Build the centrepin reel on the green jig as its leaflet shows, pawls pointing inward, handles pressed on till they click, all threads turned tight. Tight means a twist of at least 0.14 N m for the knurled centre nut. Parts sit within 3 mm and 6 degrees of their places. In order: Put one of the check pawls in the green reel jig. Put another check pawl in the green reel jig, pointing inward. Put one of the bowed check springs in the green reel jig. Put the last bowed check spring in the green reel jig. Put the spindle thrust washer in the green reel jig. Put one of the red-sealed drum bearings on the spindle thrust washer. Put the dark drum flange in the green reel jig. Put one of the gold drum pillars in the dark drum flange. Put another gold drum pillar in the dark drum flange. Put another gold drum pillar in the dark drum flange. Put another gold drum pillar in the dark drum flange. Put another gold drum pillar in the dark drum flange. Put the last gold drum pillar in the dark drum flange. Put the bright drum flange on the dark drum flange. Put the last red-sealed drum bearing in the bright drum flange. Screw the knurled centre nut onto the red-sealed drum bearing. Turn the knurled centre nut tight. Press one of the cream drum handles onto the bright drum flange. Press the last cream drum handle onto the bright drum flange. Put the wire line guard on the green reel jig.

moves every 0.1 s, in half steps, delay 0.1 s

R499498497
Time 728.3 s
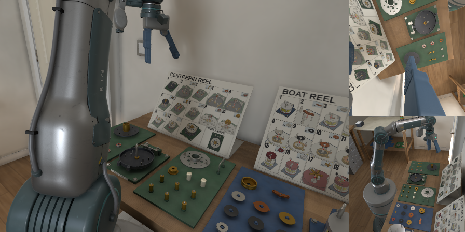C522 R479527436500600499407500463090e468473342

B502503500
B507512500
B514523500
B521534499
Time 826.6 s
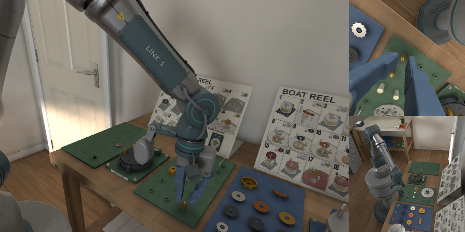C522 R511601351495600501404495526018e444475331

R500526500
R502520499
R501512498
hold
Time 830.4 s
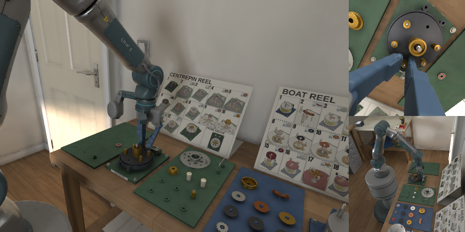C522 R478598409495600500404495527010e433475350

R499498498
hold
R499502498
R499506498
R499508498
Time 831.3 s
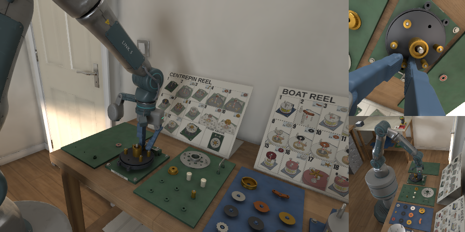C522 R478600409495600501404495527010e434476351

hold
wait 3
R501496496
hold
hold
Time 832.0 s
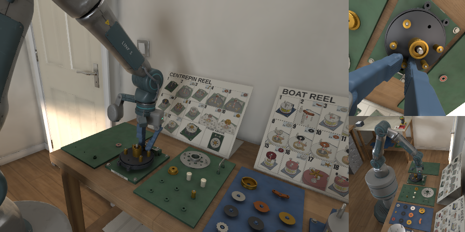C522 R478601409495600501404495527010e434476351

hold
R498498499500500500508
hold
hold
hold
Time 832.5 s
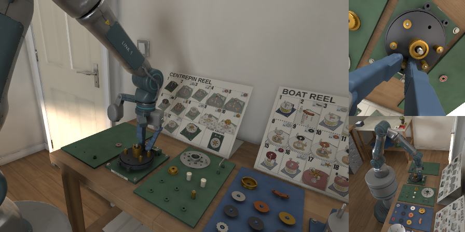C522 R478601409495600501404495527011e434476351

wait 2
R497496497
R493496498
R494498500
hold
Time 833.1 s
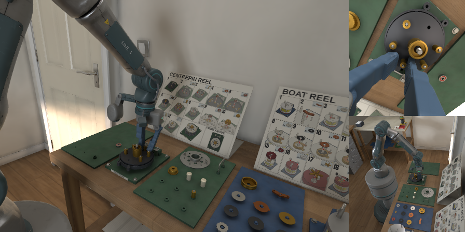C522 R477601409495600501404495527018e433476351

R499498498
hold
hold
R499484496
R499470498
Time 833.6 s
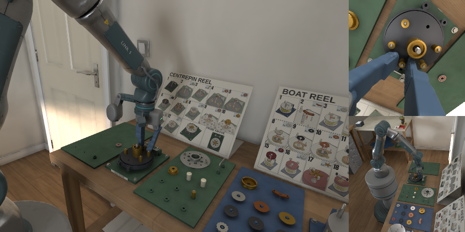C522 R477601409495600501404495527018e433476351

R498462499
R501464496
R510468485500504500500
R523474471500510500500
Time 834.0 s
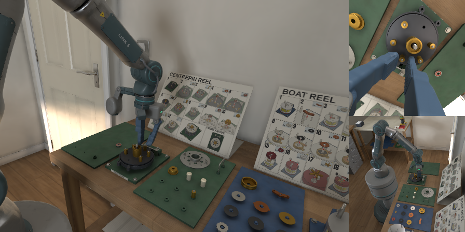C522 R477594409495600501404495527018e431474348

R542482450500518500500
R557490434500526500500
R564500424500530500500
R567506422499530498500
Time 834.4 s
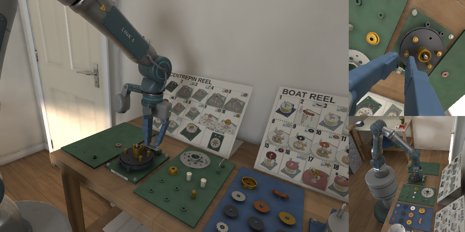C522 R484590401495600501407495536018e432473343

R568508420499530498500
R568510421499528498500
R569514423499528498500
R569516424499530498500
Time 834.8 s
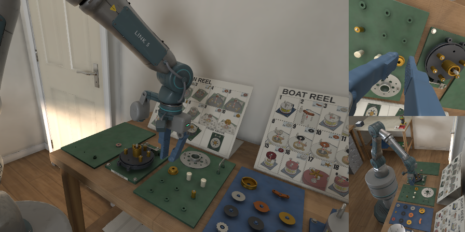C522 R501592383496600503419495558018e437474339

R565518425499528498500
R559520431499526499500
R544520448499520499500
R528518466499512499500
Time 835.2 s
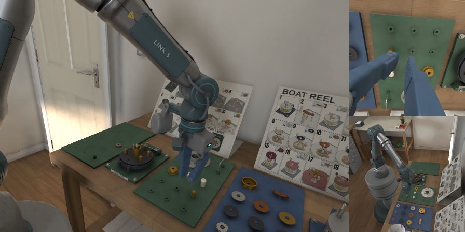C522 R515597367496600504433495574018e446476336

R513510485498506499500
hold
hold
R498496499
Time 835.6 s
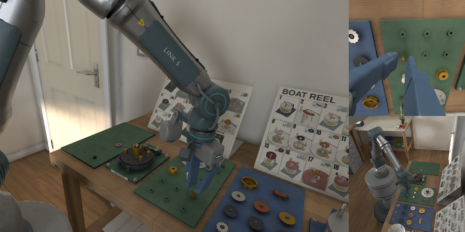C522 R519599363496600503437495578018e449478335

R498500499
R498510499
R498520499
R500526500
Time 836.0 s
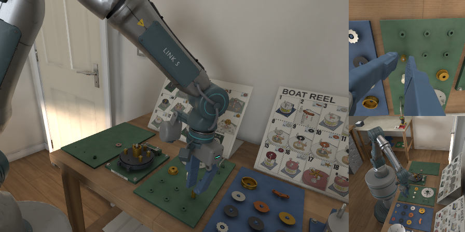C522 R519600363497600503437495578018e449478335

R498526499
R500520497
R501510496
R500504497
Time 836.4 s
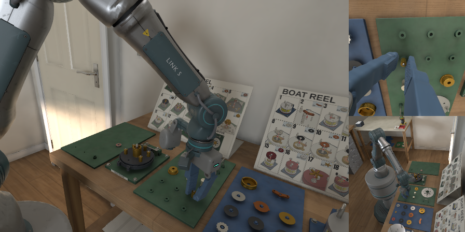C522 R519606363497600503437496578018e453480336

hold
hold
R498498499500500500491
hold
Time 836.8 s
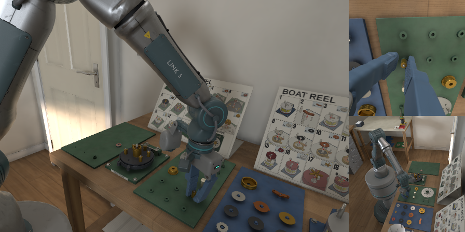C522 R519607363497600503437495578018e453480336

hold
hold
R498498499500500500497
hold
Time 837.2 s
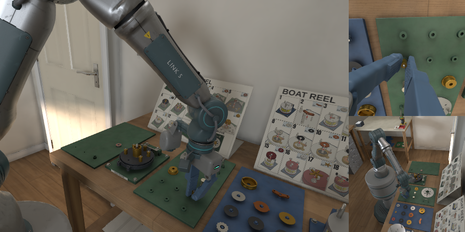C522 R519607363497600503437495578011e453480336

hold
R498492499
R496484499
R484472507
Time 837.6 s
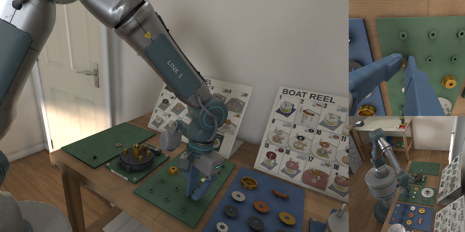C522 R519606363496600503437495578010e453480336

R465462518
R442456533
R424454544
R413456548500502500500
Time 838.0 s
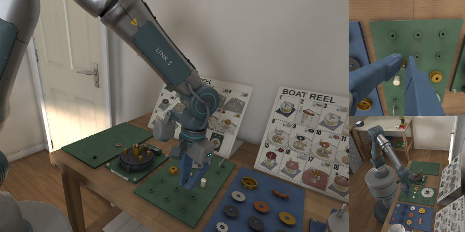C522 R514601365497600503437496578010e445476336

R410462551
R408468552
R407474554
R404482554502502501500
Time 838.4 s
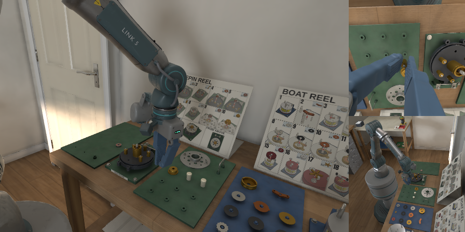C522 R493591378498600502438497578010e429471334

R405492552
R415512548
R428528540
R455538526
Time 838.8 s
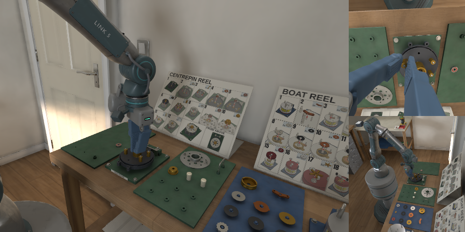C522 R473590389498600502439497579010e421469333

R477538510
R493522502
R497506498
hold
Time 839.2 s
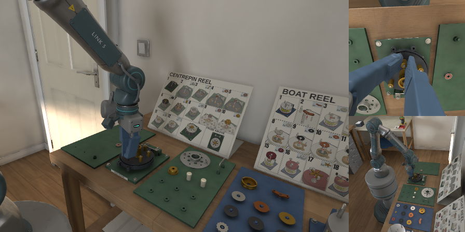C522 R467598393497600502439497579010e422470337

R498498499
hold
hold
hold
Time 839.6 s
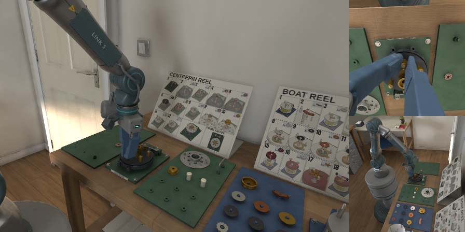C522 R467598393497600503439496579010e422470337

R501498498
hold
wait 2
R498498499
R498502499
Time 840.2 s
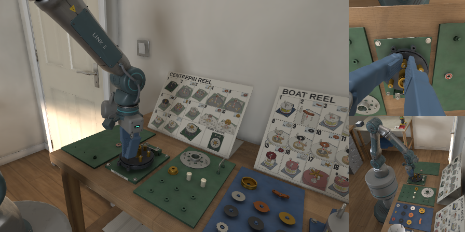C522 R467598393497600503439496579010e422470337

R498506499
R498506496
R498504496
R498504499
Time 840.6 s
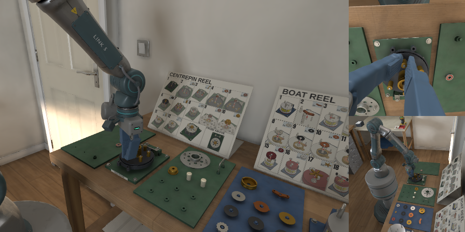C522 R467599393497600503439496579010e423470338

R498504499
hold
hold
hold
hold
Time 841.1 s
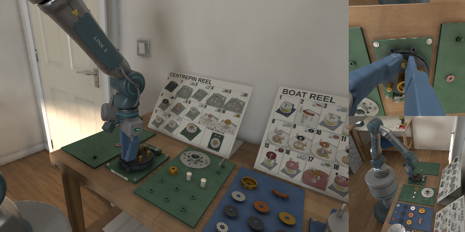C522 R467600393497600503439496579010e423471339

R500498497500500500508
hold
hold
hold
R498498499
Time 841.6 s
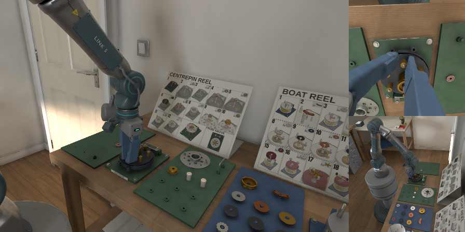C522 R467601393497600503439496579018e424471339

R497498500
R495496504
hold
hold
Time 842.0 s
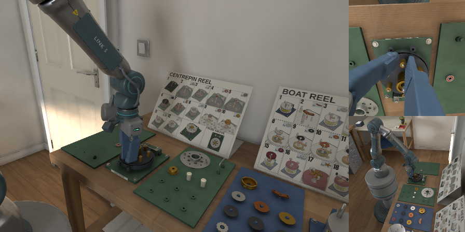C522 R467600393497600502439496579018e423471339

hold
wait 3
R498498496
hold
hold
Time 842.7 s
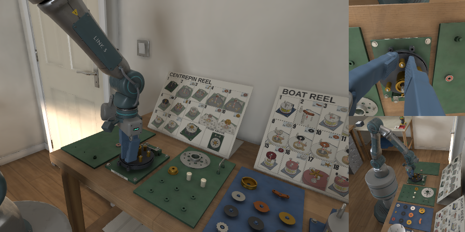C522 R467600393497600502439496579018e423471339

hold
R498484499
R498470499
R500464497
R501464498500498500529
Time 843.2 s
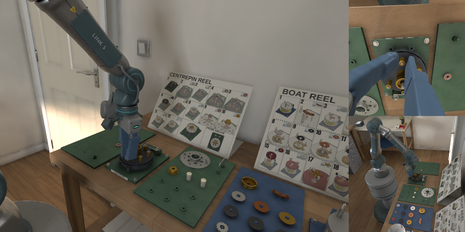C522 R466597394497600503439496579018e422470337

R513460500500488500500
R526456503500474500500
R545466506502458501500
R557478510501444501500
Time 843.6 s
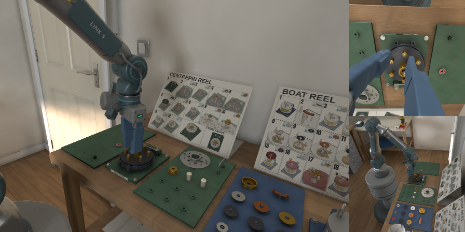C522 R469589394497600503431496573045e420469334

R565488510500436500500
R566496511500434500500
R566502511500436500500
R565506510500436500500
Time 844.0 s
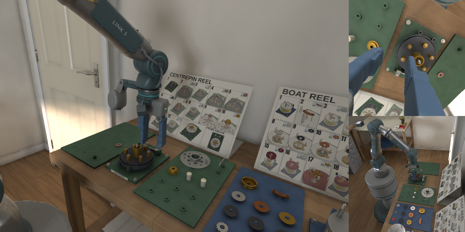C522 R483587397495600502406494535047e428472340

R566508511500434500500
R566510511500434500500
R566514511500434500500
R565516509500434500500
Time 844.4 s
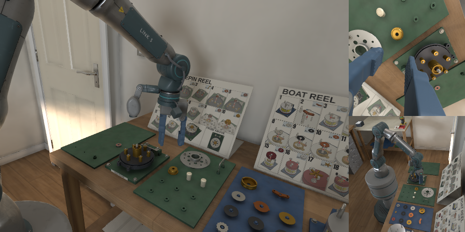C522 R496588400493600499401493492047e439476347

R568518511500436500500
R565520510500436500500
R563524511501438498500
R558528509501442498500
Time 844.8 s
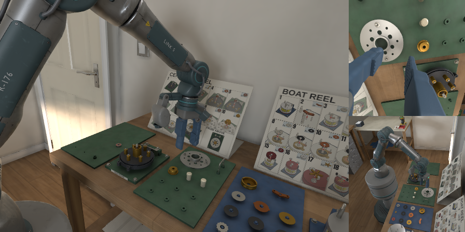C522 R512593403493600495420492441047e451483354

R544528506501456499500
R527526504499472498500
R512514499499486498500
hold
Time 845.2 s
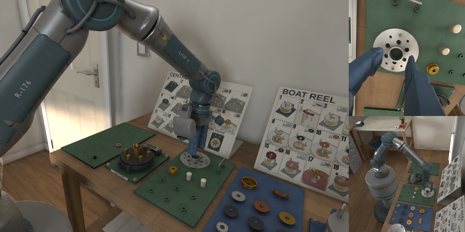C522 R522599405494600494442492419047e459490358

R499498498502500499500
R499498498
R499500498
R499508498
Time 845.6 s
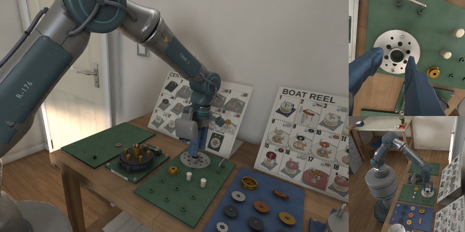C522 R523601405495600494446492416047e459490358

R499518498
R499524498
R499524498
R500516500
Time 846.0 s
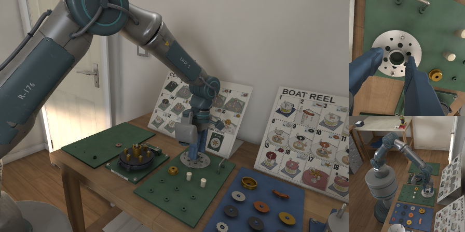C522 R523604405495600494446492416047e460491359

R500510500
hold
hold
R499498498500500500487
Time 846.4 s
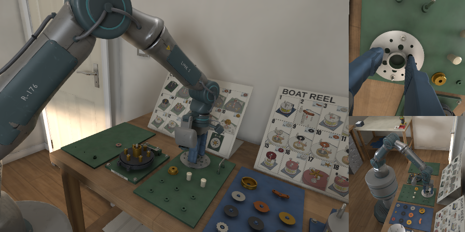C522 R523607405495600494446492416047e461493360

hold
hold
hold
hold
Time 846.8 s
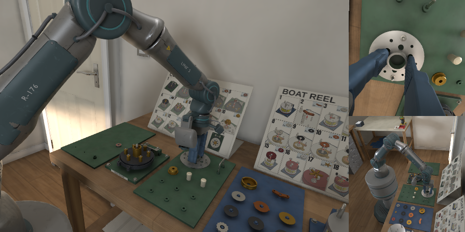C522 R523607405495600493446492416038e461493360

R499498498502500499494
hold
hold
R499490498
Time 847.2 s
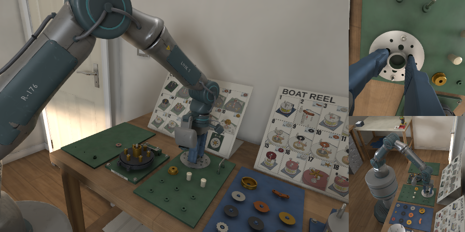C522 R523607405495600494446492416038e461493360

R498480497
R487466494
R471456492
R447448489
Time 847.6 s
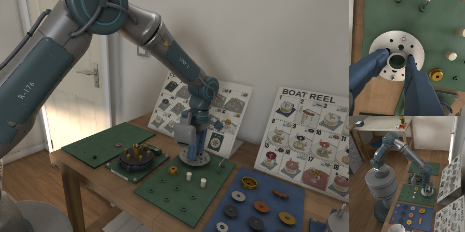C522 R521603405495600494446493416038e459491359

R429446486
R416452485498502501500
R413458483
R410464482
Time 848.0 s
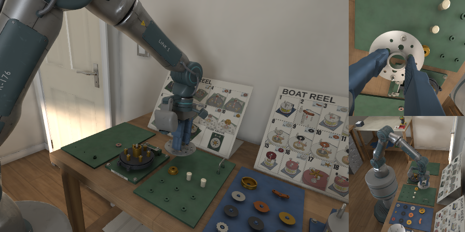C522 R506593402496600493445492417038e447482353

R409466481
R407472482
R407478482
R412488483
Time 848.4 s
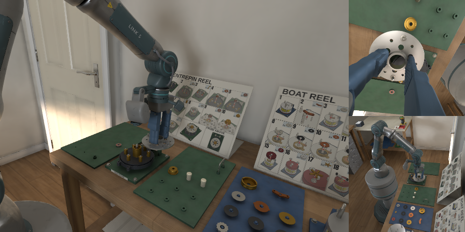C522 R486587399496600493445492417038e433474345

R422496484
R445508488
R468516492501502502500
R486512497
